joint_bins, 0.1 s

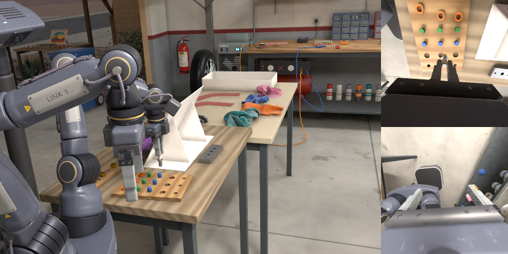R joints 18 -6 23 78 -18 109 0, 320 -306 378, 0 0 -100, 0 -100 0, 110. L joints -22 -5 -43 111 -24 67 145, 314 392 147, 0 0 -100, 38 92 0, 13. Torso joints 509. Base. Camera 432 -1011 723, 0 94 -33, 100 -3 -6

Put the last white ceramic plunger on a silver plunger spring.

128 128 128 128 128 128 128 255 134 126 121 117 129 135 111 0 128 128 128 128
